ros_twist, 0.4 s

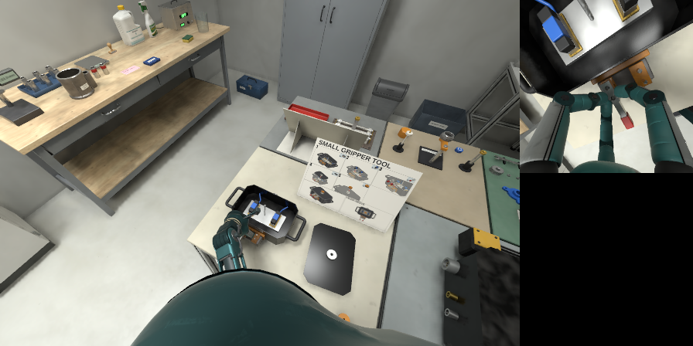R 468 -19 78, 20 -17 -97, -95 19 -23, 8, tips 0 -6 144, 19 11 150, -7 4 146. Base. Head -12 52. Camera 103 -15 913, 60 -13 -79, -21 -98 0

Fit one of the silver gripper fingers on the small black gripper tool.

twist: {linear: {x: 0.000, y: -0.001, z: 0.001}, angular: {x: 0.00, y: 0.00, z: 0.00}}
gripper: {position: 0.000}
thumb: {thumb_x: 0.000, thumb_y: -0.046, thumb_z: 0.028}
index: {index_x: 0.056, index_y: 0.032, index_z: 0.053}
middle: {middle_x: -0.057, middle_y: 0.035, middle_z: 0.050}
cmd_vel: {linear: {x: 0.000, y: 0.000}, angular: {z: 0.000}}
head: {pan: 0.00, tilt: 0.00}
